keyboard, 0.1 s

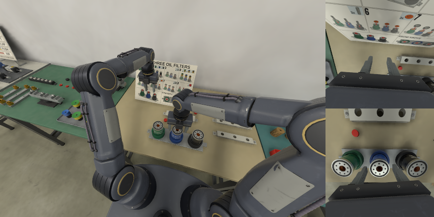R 80 516 287, 1 100 0, 99 0 -16, 74. L -83 470 552, 0 100 0, 97 0 -25, 42. Base. Camera 621, 0 77 64, 100 0 0

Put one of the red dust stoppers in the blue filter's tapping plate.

R> d14 r12 w6
